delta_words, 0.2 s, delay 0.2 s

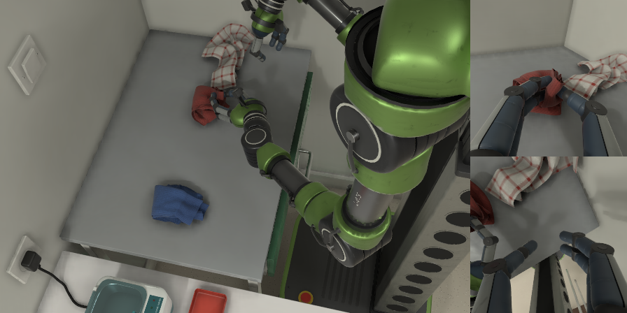R 17 1016 934, 2 100 6, 68 -6 73, 34, tips 0 -26 146, 12 25 147, -12 25 147. L -122 1084 835, -69 29 66, 69 0 72, 1, tips 0 16 145, 12 -3 147, -12 -2 145. Base. Camera 1277, -6 85 52, 100 7 0

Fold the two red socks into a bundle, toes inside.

R right 0 close 9t500506499i500495499m500496499 L right 1 up 1 tipaway 0 open 23t500510501i500479500m500481501 B500500500
